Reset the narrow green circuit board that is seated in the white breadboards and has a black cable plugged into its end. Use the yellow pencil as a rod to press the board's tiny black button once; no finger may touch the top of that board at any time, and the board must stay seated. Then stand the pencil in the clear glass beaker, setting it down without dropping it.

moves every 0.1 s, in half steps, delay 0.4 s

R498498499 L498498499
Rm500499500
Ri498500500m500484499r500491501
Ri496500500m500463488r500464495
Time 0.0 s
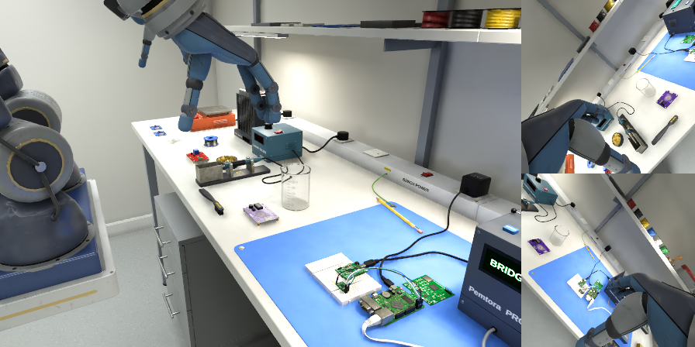C523 R490526359500600500589500546081t513490603i518589604m503590605r489590602e388468344 L447520461500600500411500454081t513510603i518411604m503411605r489410602e346463428

Ri496500500m501453468r502446473
Ri497500500m502464463r502457456
Rm501484473r502480460
Rm501496488
Rm500499494
Rm500500496r500500498
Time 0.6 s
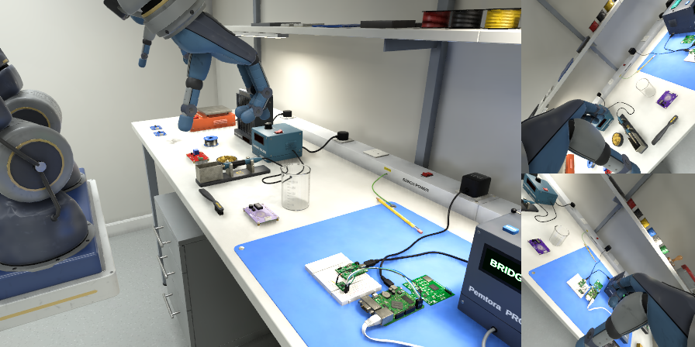C523 R490526359500600500589500545065t513490603i514589604m504545585r490543588e388468344 L447520461500600500411500454081t513510603i518411604m503411605r489410602e346463428

Rm500500497e501494511
Re502484530
Re505480542
Re508480545
Re508482545
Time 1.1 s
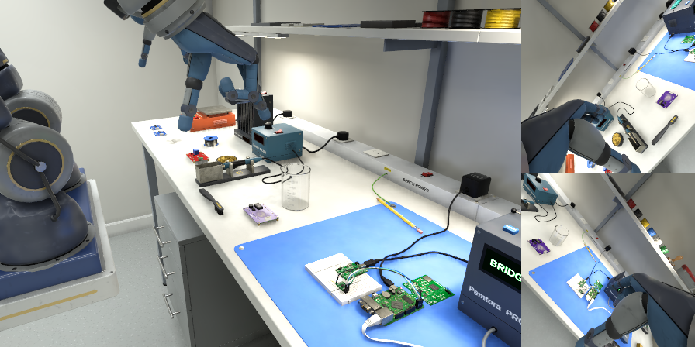C523 R490526359500600500589500546061t513489603i513589604m505537563r491534556e388468344 L447520461500600500411500454081t513510603i518411604m503411605r489410602e346463428

Re510482546
Re510484544
Re511486542
Re514486541
Re514488541
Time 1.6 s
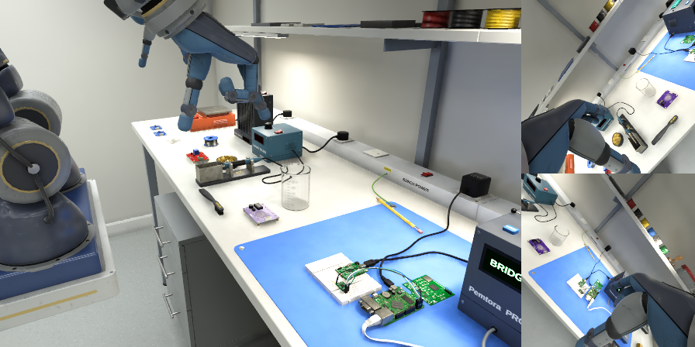C523 R490526359500600500589500545061t513489603i513589604m505537562r491534556e390463354 L447520461500600500411500454081t513510603i518411604m503411605r489410602e346463428

Re512490538
Re514492534
Re512492532
Re513494530
Re512496527
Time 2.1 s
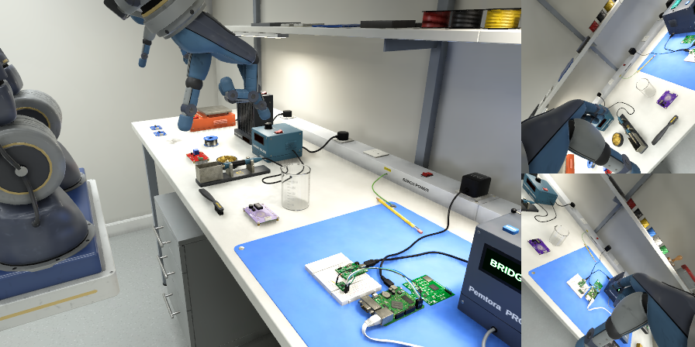C523 R490526359500600500589500546061t513489603i513589604m505537562r491534556e393459366 L447520461500600500411500454081t513510603i518411604m503411605r489410602e346463428

Re512496525
Re511496523
Re510496520
Re509498518
Re509498518
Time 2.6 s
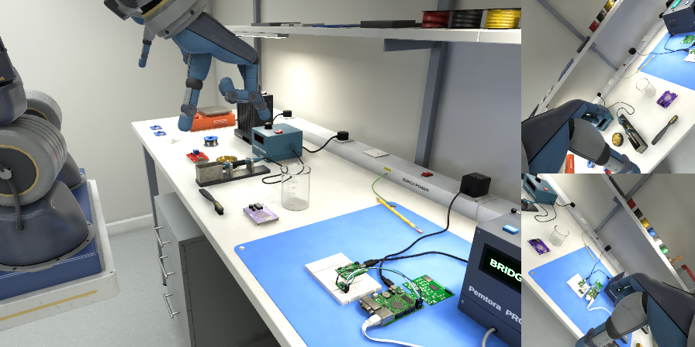C523 R490526359500600500589500545061t513489603i513589604m505537562r491534556e397457374 L447520461500600500411500454081t513510603i518411604m503411605r489410602e346463428

R501502503t500506501i500494501
R513510511t500510499i500489497e520498511
R530520523502502501500t500512495i500486491
R545532535504504501500t500513489i500487487
R558542545506504502500t500511488i500490490
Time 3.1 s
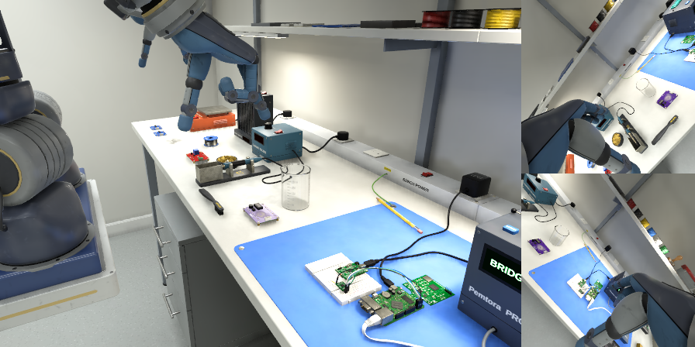C523 R490526359500600500589500545060t513490603i513589604m505537562r491534556e399457380 L447520461500600500411500454081t513510603i518411604m503411605r489410602e346463428

R567548552506504502500t500511491i500490495
R572550556504504501500t501510496i501490499
R573552557504506499500t501510499i501495500
R573552557506506500500t501504500i501495500
R574552555506506502500i500496500
